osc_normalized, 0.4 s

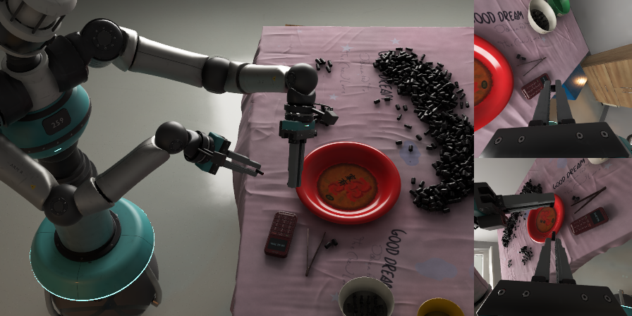R 438 281 171, 35 65 -68, 15 -75 -64, 8. L 531 323 173, 44 -51 -74, 12 -78 61, 9. Camera 1311 -388 1510, -53 38 -76, 64 76 -6

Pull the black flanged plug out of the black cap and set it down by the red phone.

[-0.051, 0.071, -0.150, -0.283, -0.403, 0.332, 0.99, 0.086, 0.536, -0.179, 0.414, 0.159, 0.323, 1.00]
